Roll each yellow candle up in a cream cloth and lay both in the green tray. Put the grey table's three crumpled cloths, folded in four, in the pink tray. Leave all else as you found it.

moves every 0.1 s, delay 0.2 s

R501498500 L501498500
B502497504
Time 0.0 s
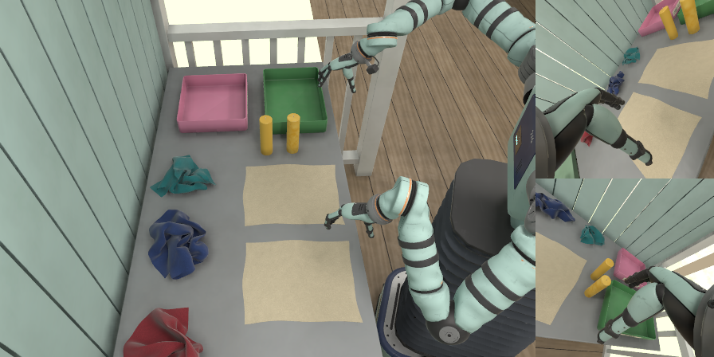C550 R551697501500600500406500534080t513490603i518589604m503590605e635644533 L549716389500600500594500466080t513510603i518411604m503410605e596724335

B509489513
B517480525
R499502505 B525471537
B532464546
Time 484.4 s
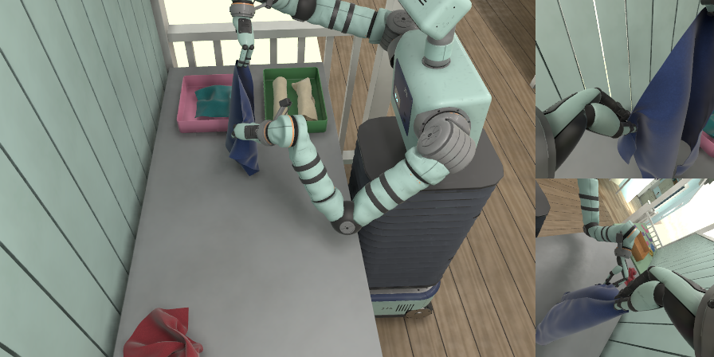C550 R484669491481598500516503401000t512534606i517542605m502542606e528664558 L482706463481572566598514514000t513469605i518458605m503459607e553735411

R501494496500499499500 L503505517507502499500e505504500
R501494495500499499500 L503503517508502499500e505505506
R501493496500499499500 L503502518508502500500e504504503
R501493496500499499500 L503501518508502500500e501501498
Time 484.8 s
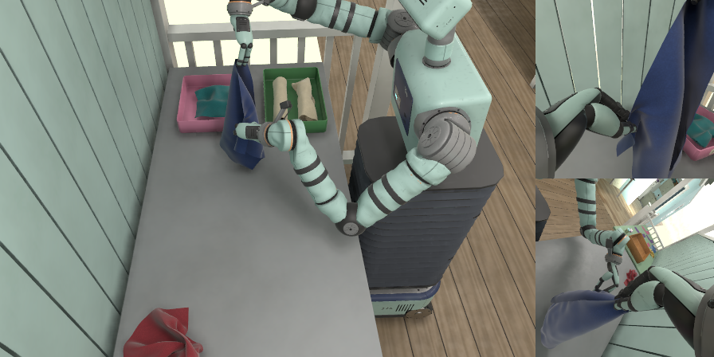C550 R484667489483599500517503402000t512534606i517542605m502542606e527661554 L483710472484563576599511512000t513469605i518458605m503459607e557738412

R501494495500499499500 L503499518508502500500e501501501
R500494496 L503498515506501500500e500500503
R501496498 L502498510504501500500e499499501
R501497499500500500500 L502498506e499499500
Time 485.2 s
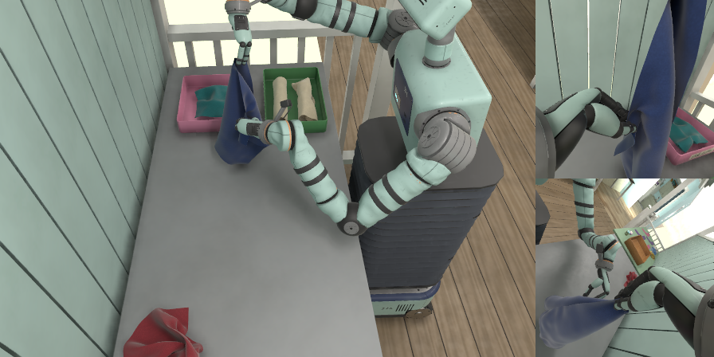C550 R484664487485599500519503402000t512534606i517542605m502542606e527659551 L484710479486555582599510510000t512469605i518458605m503459607e557739412

R501498500 L502498502501500500500
hold
hold
hold
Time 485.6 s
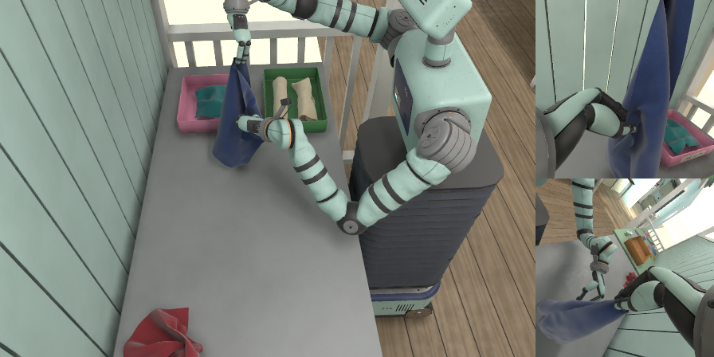C550 R483664486486599500519503402000t512534606i517542605m502542606e527658550 L484710482487552585599509510000t512469605i518458605m503459607e558739413

hold
L501499500
R503498500
L501499500
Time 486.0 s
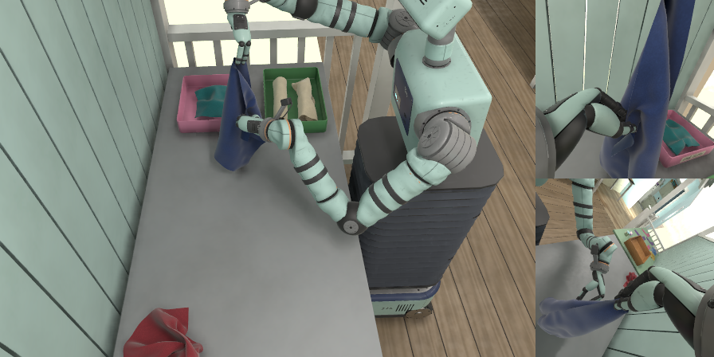C550 R483664486486599500519503402000t512534606i517542605m502542606e527658550 L484710482487552585599509510000t512469605i518458605m503459607e558739413

hold
hold
hold
hold
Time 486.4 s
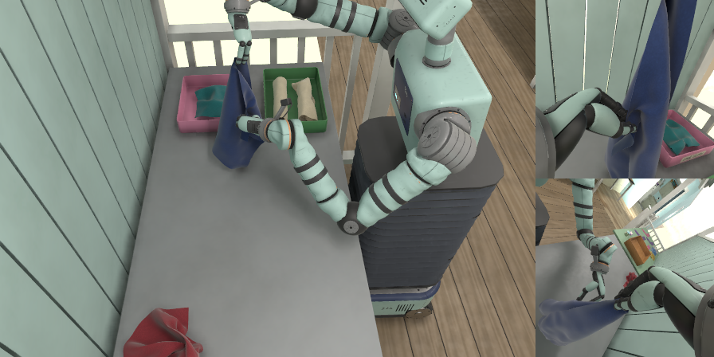C550 R484664486486599500519503402000t512534606i517542605m502542606e527658550 L484710482487552585599509510000t512469605i518458605m503459607e558739413

hold
hold
hold
hold
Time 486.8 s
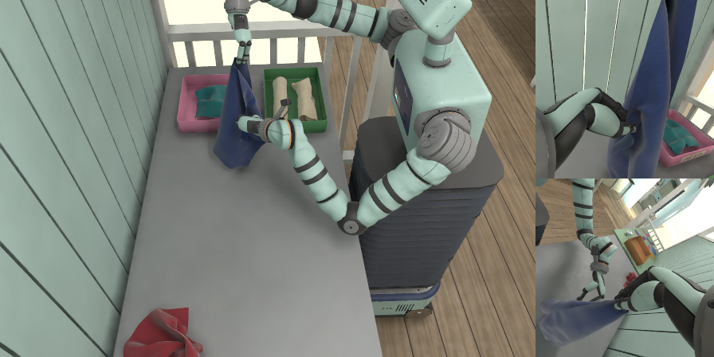C550 R484664486486599500519503402000t512534606i517542605m502542606e527658550 L484710482487552585599509510000t512469605i518458605m503459607e558739413

hold
hold
hold
hold
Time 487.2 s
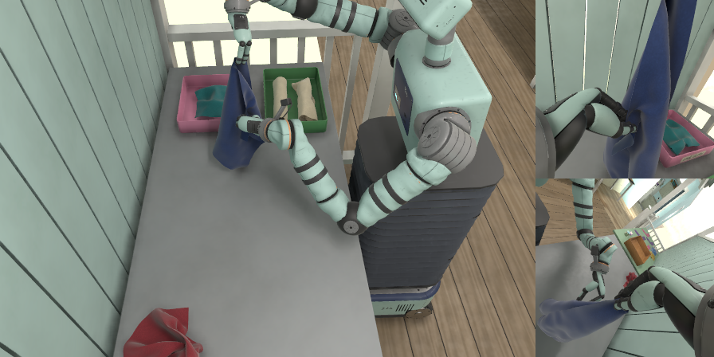C550 R484664486486599500519503402000t512534606i517542605m502542606e527658550 L484710482487552585599509510000t512469605i518458605m503459607e558739413

hold
hold
hold
hold
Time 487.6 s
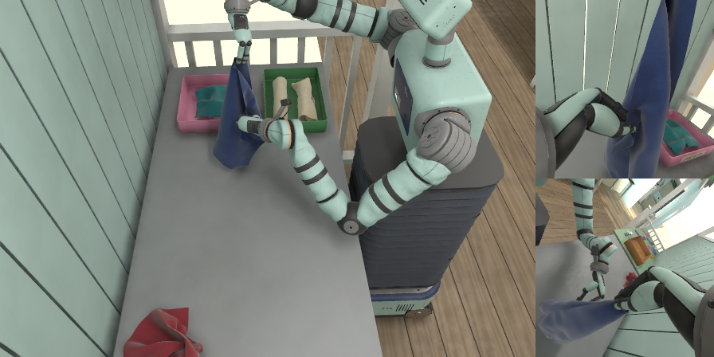C550 R484664486486599500519503402000t512534606i517542605m502542606e527658550 L484710482487552585599509510000t512469605i518458605m503459607e558739413

hold
L501499500t501486496i499509497m501505497
Lt501493497i500502499m500499498
L501499501t500502499i500493500m500490500
Lt500505499i500490500m500488500
Lt500506500i500490500m500490499
